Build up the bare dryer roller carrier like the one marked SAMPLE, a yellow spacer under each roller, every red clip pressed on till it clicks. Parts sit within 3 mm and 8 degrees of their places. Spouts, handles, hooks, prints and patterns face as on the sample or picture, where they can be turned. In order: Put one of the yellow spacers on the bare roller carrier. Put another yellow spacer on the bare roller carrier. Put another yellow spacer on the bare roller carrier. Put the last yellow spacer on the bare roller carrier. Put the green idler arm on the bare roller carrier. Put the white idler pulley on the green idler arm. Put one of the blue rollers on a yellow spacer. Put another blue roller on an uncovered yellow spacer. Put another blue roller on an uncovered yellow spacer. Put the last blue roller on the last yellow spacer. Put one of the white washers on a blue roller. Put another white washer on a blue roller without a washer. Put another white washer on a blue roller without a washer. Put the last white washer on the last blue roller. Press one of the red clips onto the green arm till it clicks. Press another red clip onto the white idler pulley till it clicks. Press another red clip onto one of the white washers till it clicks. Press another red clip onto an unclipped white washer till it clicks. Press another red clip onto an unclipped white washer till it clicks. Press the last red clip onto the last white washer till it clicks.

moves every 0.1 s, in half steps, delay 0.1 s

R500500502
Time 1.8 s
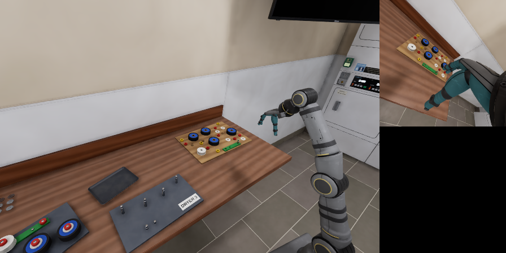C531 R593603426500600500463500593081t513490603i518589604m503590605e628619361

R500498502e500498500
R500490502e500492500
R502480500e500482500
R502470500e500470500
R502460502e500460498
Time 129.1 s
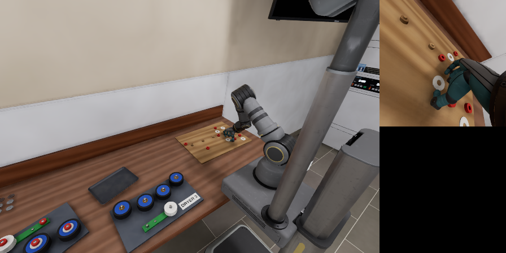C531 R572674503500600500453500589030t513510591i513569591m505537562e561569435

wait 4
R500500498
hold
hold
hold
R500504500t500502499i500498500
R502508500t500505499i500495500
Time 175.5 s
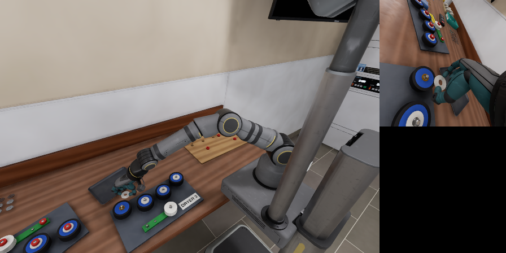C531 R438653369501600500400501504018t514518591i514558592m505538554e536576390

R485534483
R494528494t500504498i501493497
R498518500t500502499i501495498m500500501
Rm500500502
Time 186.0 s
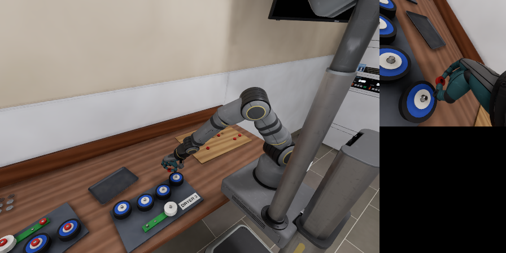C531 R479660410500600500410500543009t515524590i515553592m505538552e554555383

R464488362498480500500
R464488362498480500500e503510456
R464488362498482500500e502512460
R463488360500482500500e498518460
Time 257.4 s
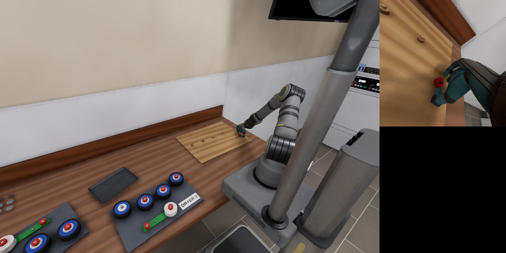C531 R595673516500600500469500595023t514515590i513564591m506536562e617569440

R500500500
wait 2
R500506502t500505500i500495500
R500512502
Ri501495500
R500506502i501495500
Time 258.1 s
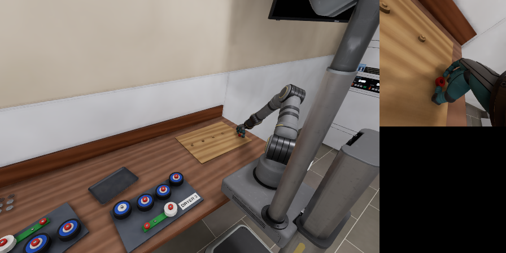C531 R595674516500600500469500595017t514518590i514560592m506536562e618569441

Rt501502500i501495500
Rt501502500i501495500
Rt500503500i500495500
Rt500503500i500495500
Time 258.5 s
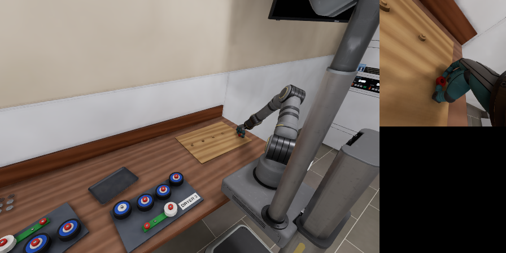C531 R596675516500600500469500595012t514521591i515554592m506536562e618570441

Rt500504500i500495500
R500496500t500501499i500499499
R498486498t501503498i501497497m500500498
R494470494500498500500t501504498i501496497m500500497
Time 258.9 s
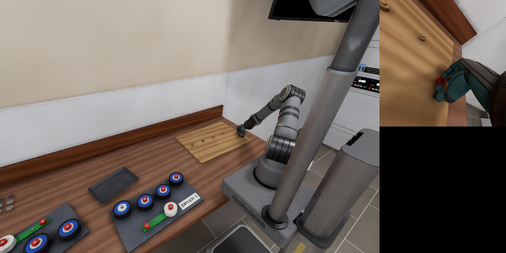C531 R596675516500600500469500595010t514522591i515552592m506536562e618570441

R475456478500496500500
R453448457500494500500t500504499i501494498m500500497
R428456432500490500500m500500497
R411468417498488500500
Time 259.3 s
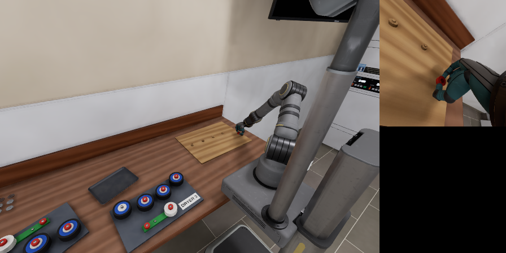C531 R591667512500600500467500594008t515524590i515553592m506536558e615564437

R400480408498484500500i501493497m500500497e492464464
R396486404498482500500e488470471
R396490404500480500500e488476475
R396490404500480500500t499504498m500500498
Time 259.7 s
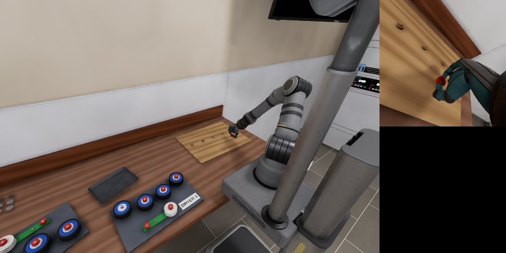C531 R574664497500600500459500591008t515524591i515552592m506536555e614558431

R396490404500478500500
R396490404498478500500
R396490404498476500500m500501499
R396490406498476500500e461484492
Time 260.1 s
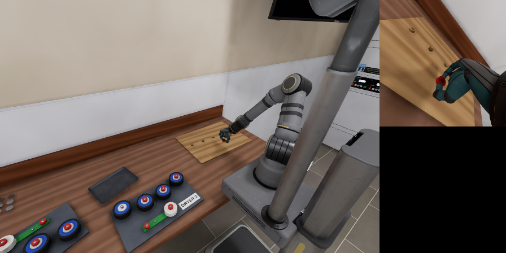C531 R557662480500600500448500585008t515524591i515552592m506537553e611554428

R398490406500474500500e458486495
R398490406500474502500e452488497
R398490406500474502500e450490499
R396490406498474502500
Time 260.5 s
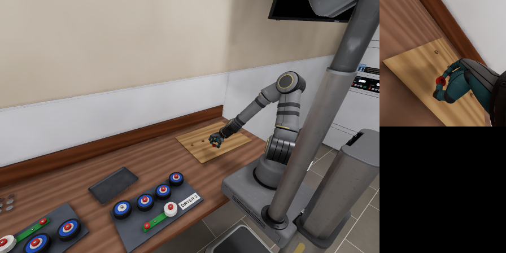C531 R540660464500600500436500577009t515524591i515552592m506537553e604552427

R396488406498472500500
R396488406498472500500
R396488404500470500500
R396490406500472500500
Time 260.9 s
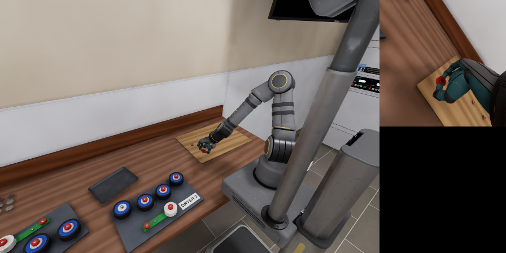C531 R522659448500600500424500565009t515524591i515552592m506537553e594551427

R398490406500472500500
R398488406500472502500
R398488404498472502500
R396488404498472502500
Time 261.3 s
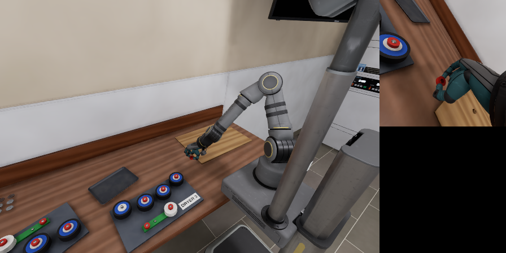C531 R505657431500600500415500552009t515524591i515552592m506537553e584553428

R396488406500472500500
R396488406500474500500
R398488406500474500500
R398490406498474502500
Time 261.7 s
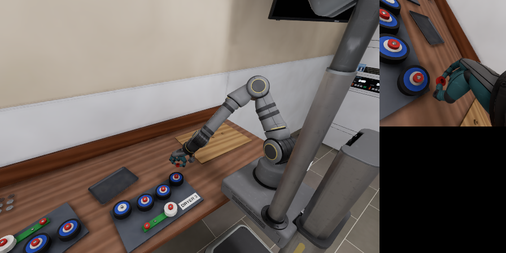C531 R487655415501600500407501538009t515524591i515552592m506537553e571557429

R398488406500474502500
R398488406500476502500
R398488406500478502500
R398488404498478502500
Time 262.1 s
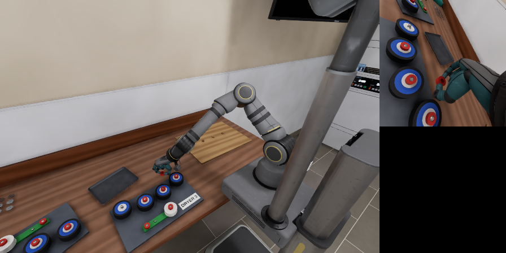C531 R470653398501600500403500524009t515524591i515552592m506537553e558564426

R396488406500478502500e421564461
R396488406500480502500e423570453
R396488406500482502500e424574441
R400492408498484502500e429574426
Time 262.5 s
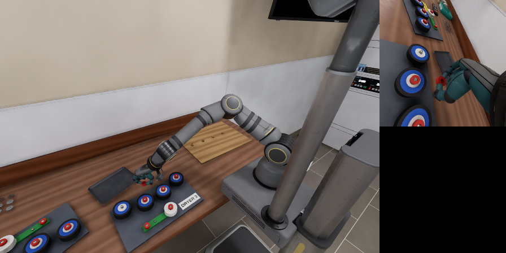C531 R453652382501600500401501512009t515524591i515552592m506537553e544575420

R409502417500486502500e439576420
R424514431500490502500
R445526451500492502500
R464532470
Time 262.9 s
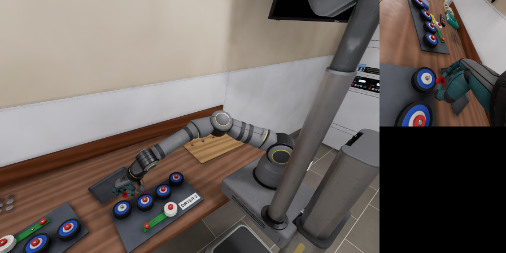C531 R438653368501600500400501504009t515524591i515552592m506537553e533588407

R481532487
R492526496
R498516500
hold
